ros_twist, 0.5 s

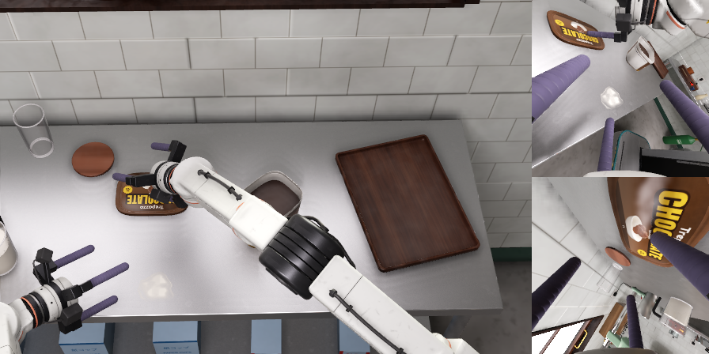R 926 -243 77, 78 1 -63, -63 -1 -78, 116. L 769 -17 117, -5 -93 -35, -59 -26 77, 116. Camera 81 265 1463, 38 -41 -83, -73 -69 1

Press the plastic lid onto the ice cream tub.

right_twist: {linear: {x: 0.006, y: 0.003, z: -0.001}, angular: {x: 0.01, y: -0.02, z: -0.03}}
right_gripper: {position: 0.116}
left_twist: {linear: {x: 0.001, y: 0.001, z: -0.002}, angular: {x: -0.01, y: 0.01, z: -0.01}}
left_gripper: {position: 0.116}
